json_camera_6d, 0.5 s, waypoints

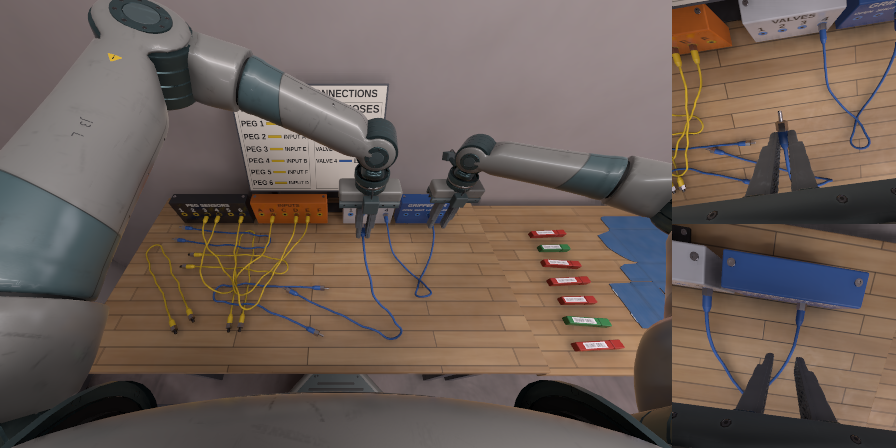R 320 -2 738, 0 61 79, 100 0 0, 30. L 71 22 612, 0 62 78, 100 0 0, 12. Base. Head 0 52. Camera 701, 0 -61 -79
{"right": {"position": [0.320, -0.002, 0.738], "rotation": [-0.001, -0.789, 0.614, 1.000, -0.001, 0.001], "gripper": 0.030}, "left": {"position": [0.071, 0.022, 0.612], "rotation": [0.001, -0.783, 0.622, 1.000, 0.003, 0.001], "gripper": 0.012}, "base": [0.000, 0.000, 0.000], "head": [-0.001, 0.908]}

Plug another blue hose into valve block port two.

{"right": {"position": [0.320, -0.002, 0.738], "rotation": [0.001, -0.790, 0.613, 1.000, -0.001, -0.003], "gripper": 0.030}, "left": {"position": [0.089, 0.003, 0.764], "rotation": [0.002, -0.831, 0.556, 1.000, 0.001, -0.002], "gripper": 0.000}, "base": [0.001, 0.000, 0.000], "head": [-0.002, 0.908]}
